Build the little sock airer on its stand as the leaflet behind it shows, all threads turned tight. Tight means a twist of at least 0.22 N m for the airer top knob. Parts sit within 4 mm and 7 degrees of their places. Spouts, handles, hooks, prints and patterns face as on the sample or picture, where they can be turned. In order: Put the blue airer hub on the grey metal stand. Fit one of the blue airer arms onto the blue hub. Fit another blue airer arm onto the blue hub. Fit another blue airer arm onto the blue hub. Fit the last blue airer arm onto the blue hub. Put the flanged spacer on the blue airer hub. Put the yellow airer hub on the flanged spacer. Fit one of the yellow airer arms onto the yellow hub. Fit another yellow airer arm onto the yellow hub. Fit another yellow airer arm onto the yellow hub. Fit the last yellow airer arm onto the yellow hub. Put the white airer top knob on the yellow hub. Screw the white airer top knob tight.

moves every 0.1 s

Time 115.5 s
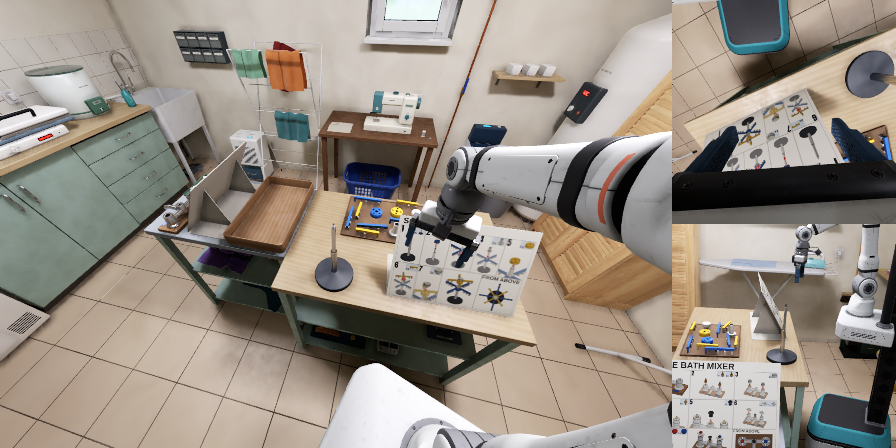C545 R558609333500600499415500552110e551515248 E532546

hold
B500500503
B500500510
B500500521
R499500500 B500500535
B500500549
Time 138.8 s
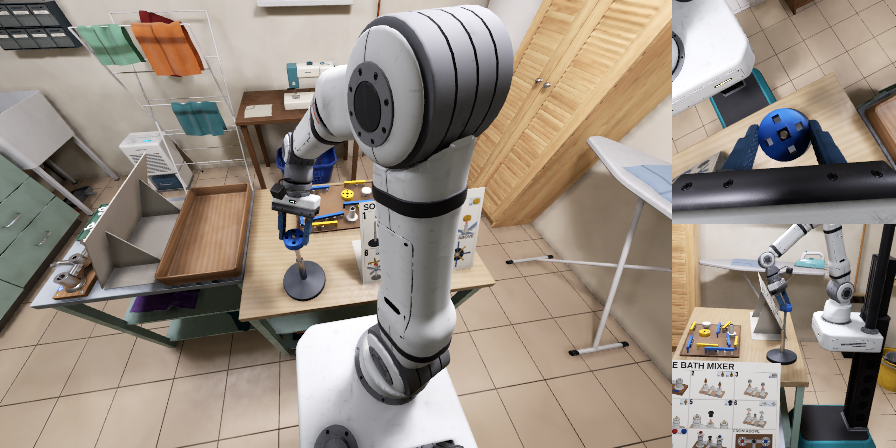C551 R472624336487587452403500526057e516518300 E491551

R501535498
R501537498
R501536498
R500532498
R500526498
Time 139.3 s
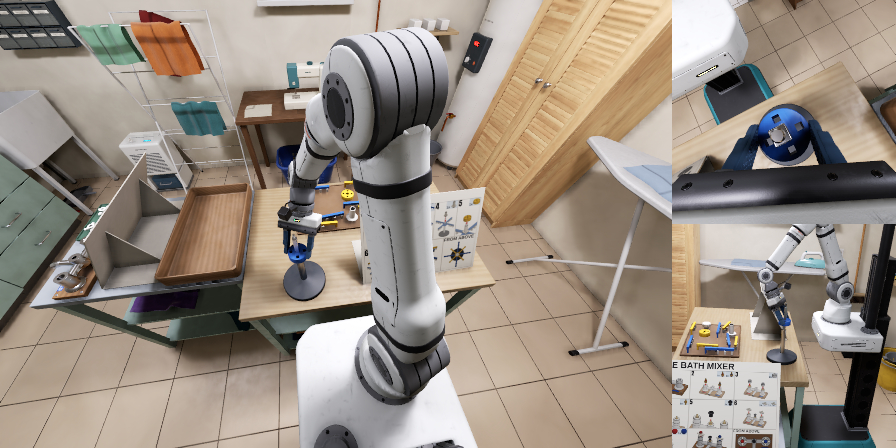C551 R472643336487586451403501526057e510523310 E491551

R501520498
R501514498
R501507498
hold
hold
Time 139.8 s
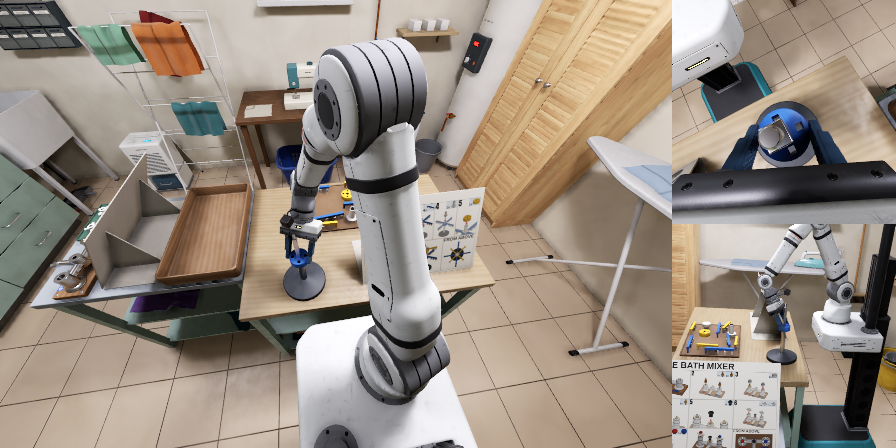C551 R472649336487586451403500526057e508525314 E491551

R500501498
R500500498500500500510
hold
hold
hold
R501498501500500500513
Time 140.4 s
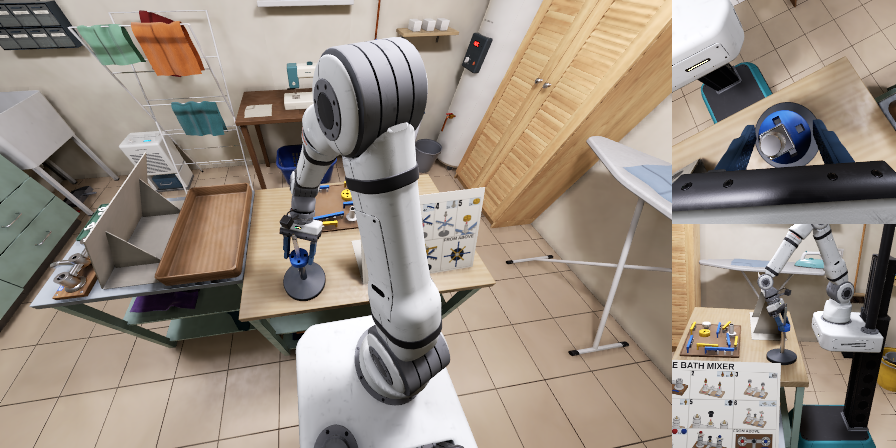C551 R472649335487586451403500526067e508525313 E491551

R502490506
R503482512500501500500
R504480521501505500500
R504484527503511499500
R503495534504516498500
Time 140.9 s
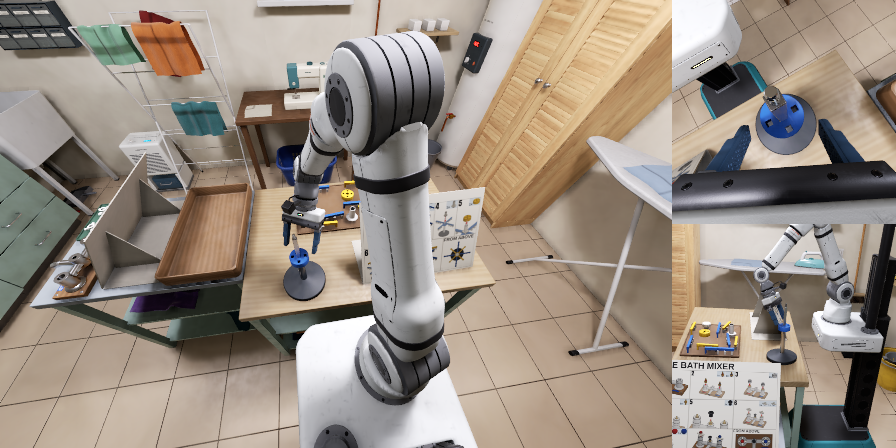C551 R474641343484587454406500533080e512523312 E491551

R503507537504518498500
R504516539504518498500
R505519540505519497460
R506519540505519497460
R507520540505519497460
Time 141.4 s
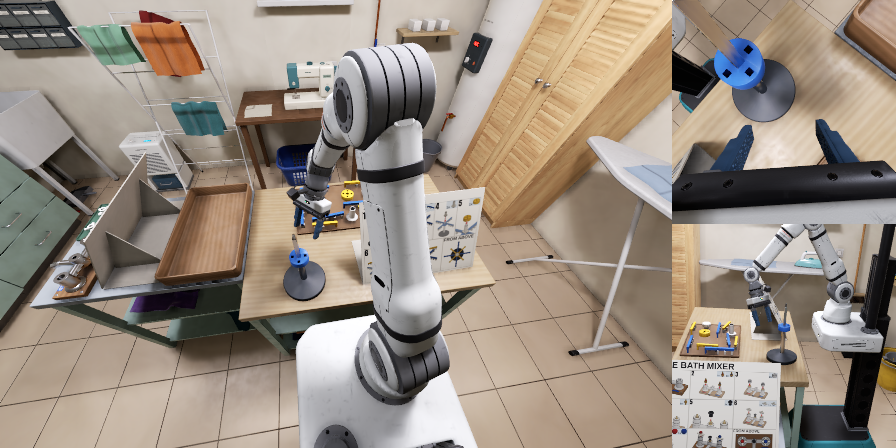C551 R476648363475591468422501562068e513528322 E491551

R508522542505518496460
R509523543504518495462
R510522545504519495500
R512522546504519495500
R513521545504518495500
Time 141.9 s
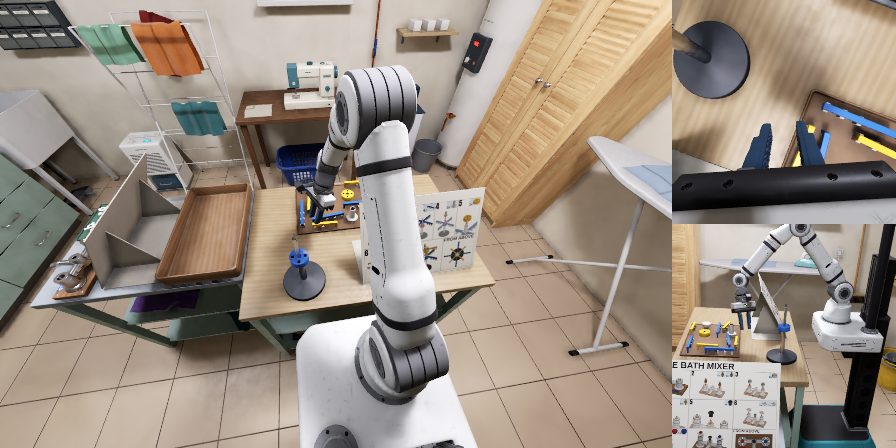C551 R480659384474595481444501583028e514537334 E491551

R513521544504517495500
R512519539503516495500
R510516532502513496500
R505513521502509497500
R500510511502506498500
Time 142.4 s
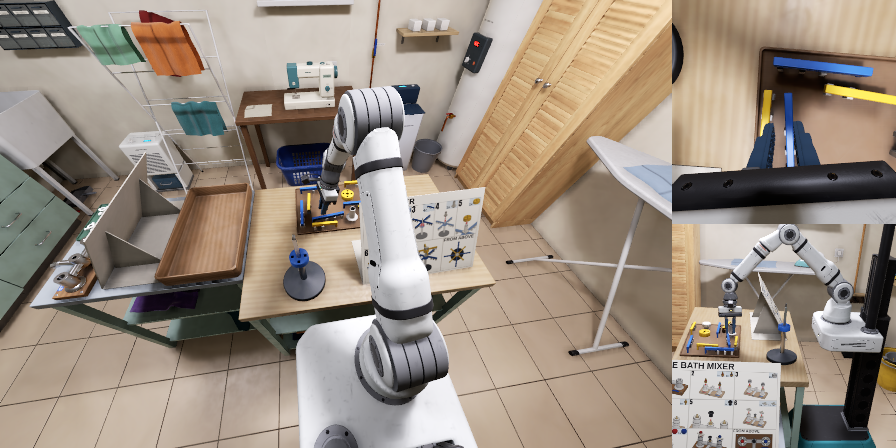C551 R486669404479597492470501595021e514546344 E491551

R499505503501503499500
hold
R500500500
hold
R499501500
R495507498
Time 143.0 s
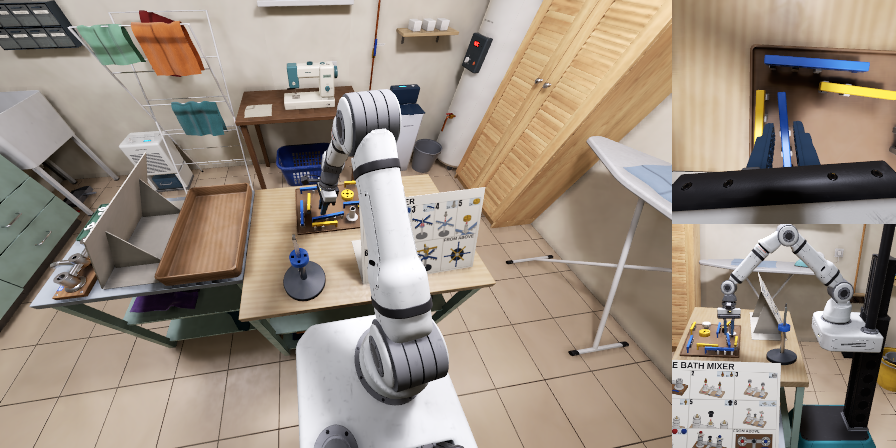C551 R485671405480598494472500596021e514547345 E491551

R490514497500501499500
R486520496
R485521496
R487518496
R490513497
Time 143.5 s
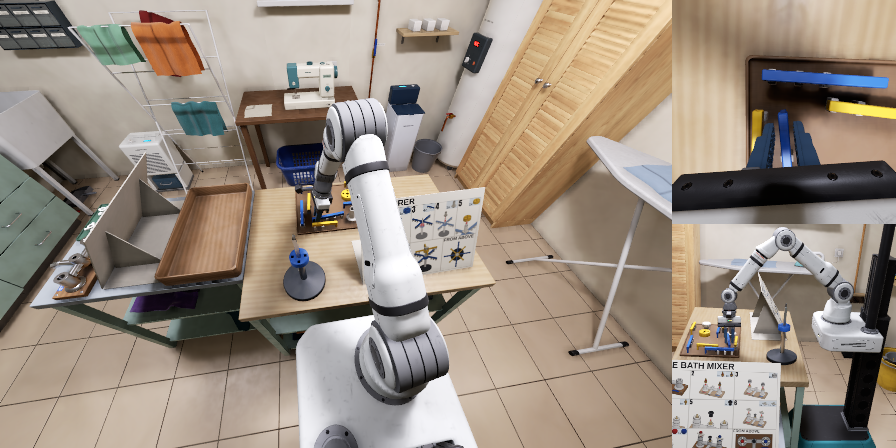C551 R479680403481598494473501596021e509553348 E491551

R495507498
hold
hold
R500499500500500500479
hold
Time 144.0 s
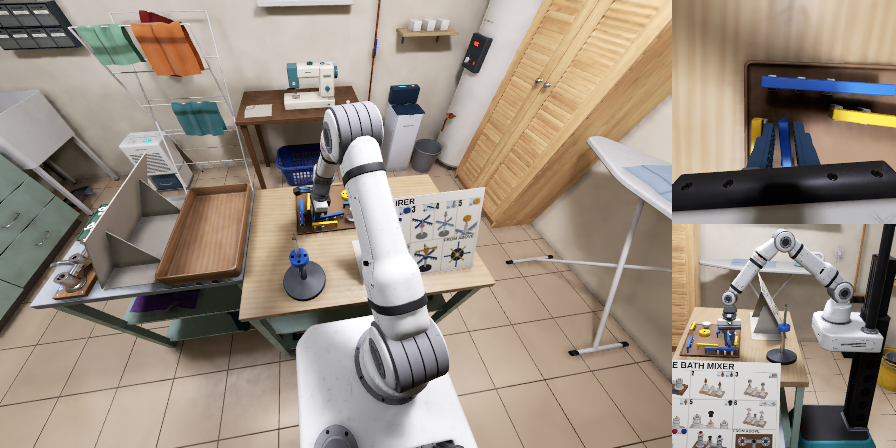C551 R478682403481598494473501596020e508554349 E491551

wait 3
R500500500
hold
hold
R500489500
R500477498
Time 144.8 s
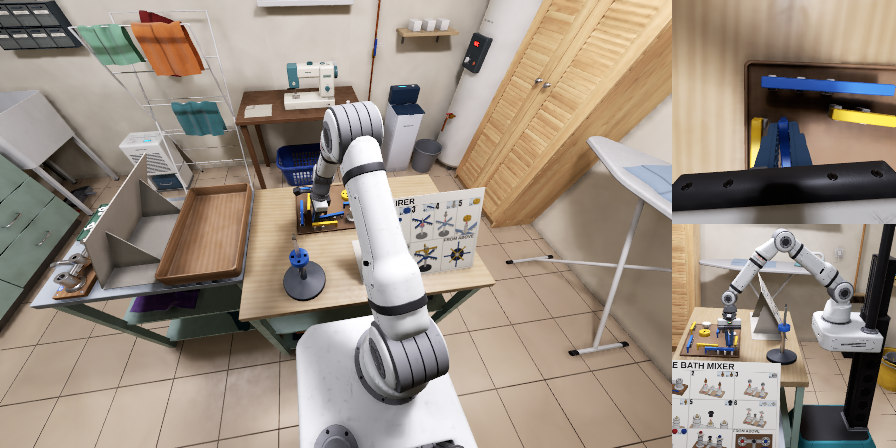C551 R478681403481598494473501596011e508553348 E491551

R499468487
R498467473
R498469461
R499472454
R501474451
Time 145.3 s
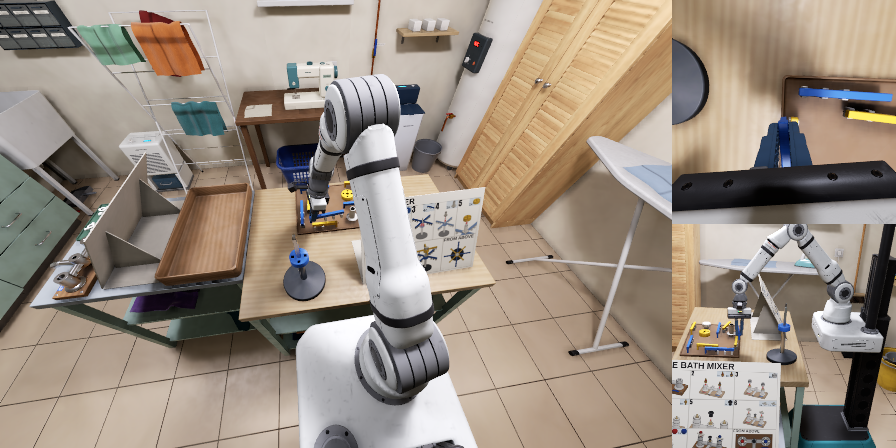C551 R477665389481598494473500596011e510538334 E491551

R503475451
R506474451499501500500
R507473451500503500500
R508473452500505500500
R509473453499507500500
